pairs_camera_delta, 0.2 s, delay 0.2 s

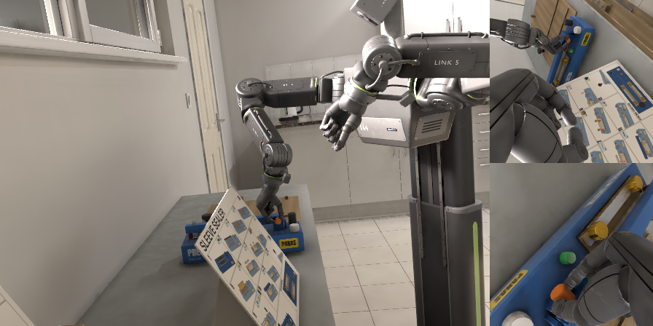R 97 170 1396, 49 81 33, -87 48 10, 5, tips 13 27 104, 13 51 106, 5 38 52, -9 36 47, -18 35 43. L 182 -25 929, -42 91 -6, 6 -3 -100, 0, tips 15 -31 91, 16 -48 92, 6 -37 62, -8 -34 56, -18 -33 50. Base. Camera 535, -13 -98 -18

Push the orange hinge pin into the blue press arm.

R: position x=+1 y=+0 z=+0 grip=+2 thumb thumb_x=+0 thumb_y=-1 thumb_z=+0 index index_x=+0 index_y=+1 index_z=+0 middle middle_x=+0 middle_y=+0 middle_z=+1 ring ring_x=+0 ring_y=+0 ring_z=+0 little little_x=+0 little_y=+0 little_z=+0 | L: position x=+0 y=+0 z=+0 rotation rx=-0.1 ry=+0.0 rz=+0.0 thumb thumb_x=+0 thumb_y=+0 thumb_z=+0 index index_x=+0 index_y=+0 index_z=+0 middle middle_x=+0 middle_y=+0 middle_z=+0 ring ring_x=+0 ring_y=+0 ring_z=+0 little little_x=+0 little_y=+0 little_z=+0 | base forward=+0 left=+0 turn_left=+0.0
